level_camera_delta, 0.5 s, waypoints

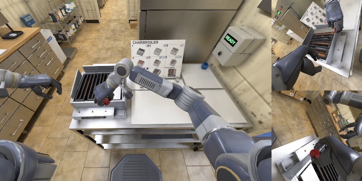R -160 477 298, -11 98 19, -88 0 -48, 28, tips 16 25 124, 24 68 125, 6 69 125, -10 43 55, -22 42 50. L -399 409 295, 1 100 0, -65 0 -76, 25, tips 15 -27 125, 24 -66 126, 7 -67 125, -10 -40 66, -21 -39 60. Base. Head 0 52. Camera 647, 0 79 61, 100 0 0

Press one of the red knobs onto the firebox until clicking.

R476561489501492500486t500514497i499493498m500493498r500499500l500500500 L501500500500500500501i500500500m500500500l500500500 B500500500
